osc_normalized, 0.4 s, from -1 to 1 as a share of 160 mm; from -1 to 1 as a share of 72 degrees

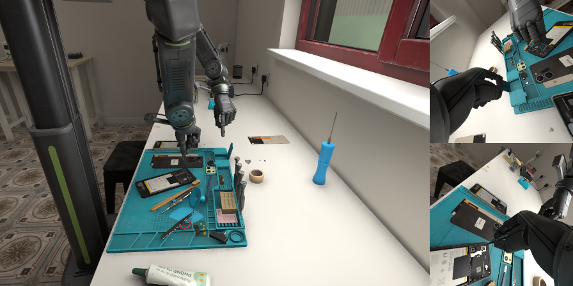R 276 -227 825, -3 -3 -100, 40 92 -4, 1, tips 11 32 105, 20 46 106, 5 46 105, -9 35 52, -18 34 47. L 421 -119 842, -6 0 -100, -13 99 1, 0, tips 28 -65 79, 24 -89 104, 5 -33 54, -8 -32 49, -18 -31 46. Base. Camera 190 -866 1180, 24 86 -45, 96 -26 2

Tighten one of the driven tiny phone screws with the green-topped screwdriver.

[-0.007, 0.003, 0.002, -0.005, -0.002, -0.202, 1.00, 0.000, 0.000, 0.000, 0.000, 0.000, 0.000, 0.000, 0.000, 0.000, 0.000, 0.000, 0.000, 0.000, 0.000, 0.000, 0.000, 0.000, 0.000, 0.000, 0.000, 0.000, 1.00, 0.000, 0.000, 0.000, 0.000, 0.000, 0.000, 0.000, 0.000, 0.000, 0.000, 0.000, 0.000, 0.000, 0.000, 0.000, 0.000, 0.000, 0.000]
